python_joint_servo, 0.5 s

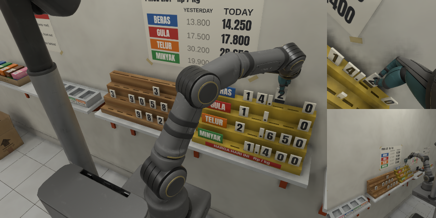R joints 22 21 -11 77 30 48 -41, 557 -218 1106, 7 0 -100, 99 -7 7, 0, tips 13 31 105, 14 45 106, 6 36 60. Torso joints 542. Base. Camera -283 -259 1585, 67 46 -57, 51 -86 -9
arm.servo_j([0.385, 0.375, -0.201, 1.339, 0.526, 0.837, -0.711])
arm.gripper.move(0.000)
arm.move_thumb(0.013, 0.031, 0.105)
arm.move_index(0.014, 0.045, 0.106)
arm.move_middle(0.006, 0.036, 0.060)
torso.move(0.542)
base.move(0.000, 0.000, 0.000)

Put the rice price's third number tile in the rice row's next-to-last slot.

arm.servo_j([0.398, 0.400, -0.184, 1.371, 0.550, 0.804, -0.764])
arm.move_thumb(0.013, 0.034, 0.105)
arm.move_index(0.014, 0.042, 0.105)
